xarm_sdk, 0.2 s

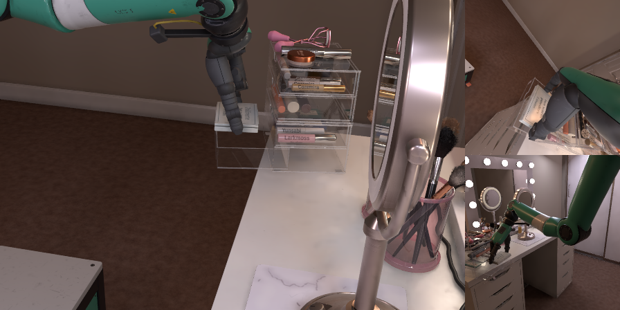R 602 55 92, 26 4 -97, -18 98 -1, 69, tips 22 -5 154, 22 115 156, 8 56 79. Camera 757 -874 469, -15 88 -45, 98 19 5
arm.set_servo_cartesian([601.5, 54.8, 91.9, -179.7, 15.0, -169.8])
arm.set_gripper_position(496)
arm.move_thumb(21.8, -4.7, 153.8)
arm.move_index(21.9, 114.7, 155.5)
arm.move_middle(8.5, 55.6, 79.0)

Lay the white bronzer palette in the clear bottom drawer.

arm.set_servo_cartesian([604.6, 76.2, 85.6, -180.1, 14.8, -166.9])
arm.set_gripper_position(387)
arm.move_thumb(21.8, 6.9, 155.3)
arm.move_index(22.4, 104.1, 156.6)
arm.move_middle(8.5, 54.8, 79.6)
